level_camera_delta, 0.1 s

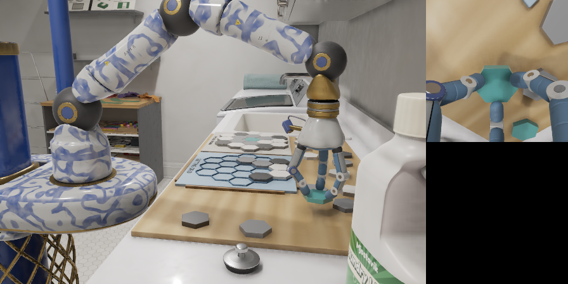R 214 265 677, 2 100 0, 100 -2 8, 36, tips 0 -25 146, 23 13 146, -24 13 146. Base. Camera 328, 0 24 97, 100 0 0

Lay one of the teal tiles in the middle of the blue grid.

R478500546501495501485t500519491i475486486m525486486 B500500500
